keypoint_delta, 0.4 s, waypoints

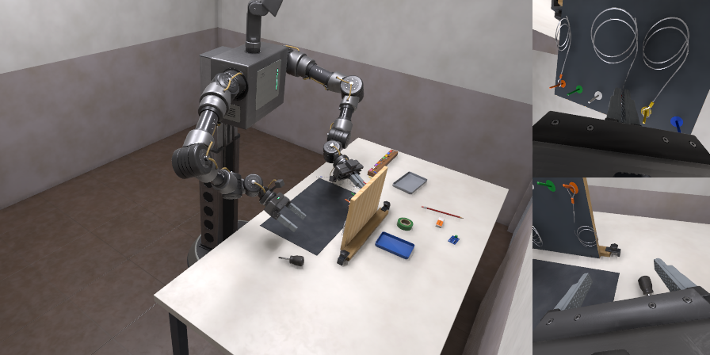R 167 907 1134, 80 41 -43, -35 -25 -90, 110. L 424 850 1294, 51 26 -82, 85 0 52, 3. Base. Camera 1031, 3 54 84, 100 -6 0

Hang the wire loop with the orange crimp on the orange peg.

R500500500 L501503500516500509485500490
